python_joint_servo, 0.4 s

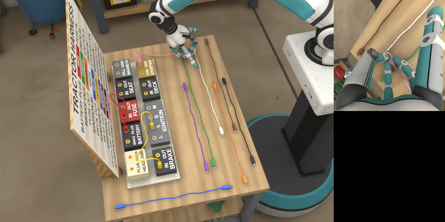R joints 29 54 79 -8 76 -12, 494 -275 42, -48 12 -87, 84 -20 -50, 9, tips 0 -8 141, 105 -34 136, 12 9 144, -12 9 144, -107 -35 135. Torso joints 745. Base. Camera 731 747 1171, -6 -55 -84, -98 18 -5
arm.servo_j([0.503, 0.945, 1.372, -0.132, 1.332, -0.201])
arm.gripper.move(0.009)
arm.move_thumb(0.000, -0.008, 0.141)
arm.move_index(0.105, -0.034, 0.136)
arm.move_middle(0.012, 0.009, 0.144)
arm.move_ring(-0.012, 0.009, 0.144)
arm.move_little(-0.107, -0.035, 0.135)
torso.move(0.745)
base.move(0.000, 0.000, 0.000)

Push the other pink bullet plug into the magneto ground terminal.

arm.servo_j([0.503, 0.908, 1.381, -0.131, 1.361, -0.205])
arm.gripper.move(0.023)
arm.move_thumb(0.000, -0.019, 0.147)
arm.move_index(0.112, -0.036, 0.130)
arm.move_middle(0.010, 0.017, 0.147)
arm.move_ring(-0.010, 0.018, 0.148)
arm.move_little(-0.113, -0.036, 0.129)
